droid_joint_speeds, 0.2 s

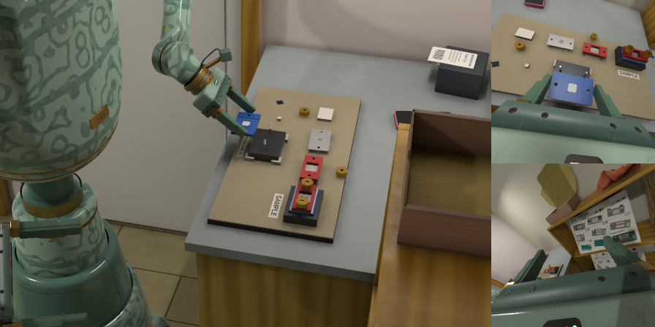R joints -24 48 40 106 -71 62 -61, 407 -446 384, 80 60 -10, 52 -76 -37, 110. L joints -3 65 -62 125 -12 -76 -54, 295 325 89, 74 15 -65, 20 -98 0, 80. Torso joints 453. Base. Camera 860 -967 1071, -31 72 -62, 92 40 1

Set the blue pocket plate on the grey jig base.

[0.00, 0.00, 0.00, 0.00, 0.00, 0.00, 0.00, 0.00, 0.10, -0.01, 0.03, -0.07, 0.08, 0.10, -0.09, 0.30, 0.000, 0.000, 0.000, 0.00]
